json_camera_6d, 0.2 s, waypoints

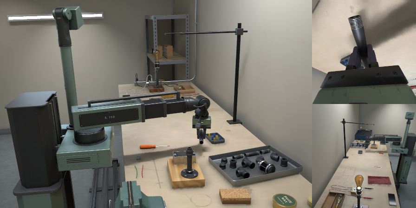R 241 168 1537, 3 95 30, -99 -2 14, 20. Base. Camera 705, -3 -95 -30
{"arm": {"position": [0.241, 0.168, 1.537], "rotation": [-0.135, 0.303, -0.943, -0.991, -0.017, 0.136], "gripper": 0.020}, "base": [0.000, 0.000, 0.000]}

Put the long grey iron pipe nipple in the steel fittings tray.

{"arm": {"position": [0.286, 0.176, 1.506], "rotation": [-0.133, 0.299, -0.945, -0.991, -0.011, 0.136], "gripper": 0.000}, "base": [0.000, 0.000, 0.000]}
